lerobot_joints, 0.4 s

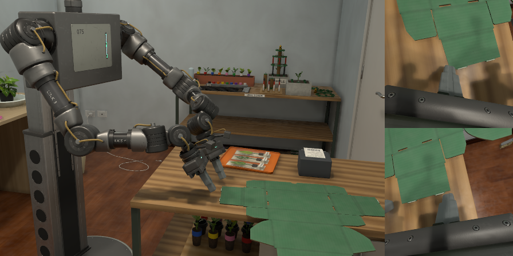R joints 29 -1 -28 73 -10 -66 24, 663 -62 816, 54 13 -83, 25 -97 1, 0. L joints 51 13 -68 70 -46 -52 101, 643 80 802, 50 -8 -86, -13 -99 1, 0. Torso joints 803. Base. Camera 1110 -1116 1350, -43 86 -28, 89 45 2
{"right_j1.pos": 29.4, "right_j2.pos": -1.2, "right_j3.pos": -27.9, "right_j4.pos": 72.7, "right_j5.pos": -10.1, "right_j6.pos": -66.4, "right_j7.pos": 24.4, "right_grip.pos": 0, "left_j1.pos": 51.0, "left_j2.pos": 13.4, "left_j3.pos": -67.9, "left_j4.pos": 70.4, "left_j5.pos": -45.9, "left_j6.pos": -52.3, "left_j7.pos": 101.1, "left_grip.pos": 0, "t1.pos": 802.6, "forward.pos": 0.0, "left.pos": 0.0, "turn_left.pos": 0.0}

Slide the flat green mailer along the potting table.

{"right_j1.pos": 40.1, "right_j2.pos": -7.3, "right_j3.pos": -27.3, "right_j4.pos": 48.2, "right_j5.pos": -11.2, "right_j6.pos": -54.8, "right_j7.pos": 21.3, "right_grip.pos": 0, "left_j1.pos": 56.6, "left_j2.pos": 9.4, "left_j3.pos": -66.3, "left_j4.pos": 46.9, "left_j5.pos": -40.4, "left_j6.pos": -41.9, "left_j7.pos": 92.8, "left_grip.pos": 0, "t1.pos": 803.4, "forward.pos": 0.1, "left.pos": 0.0, "turn_left.pos": 0.0}
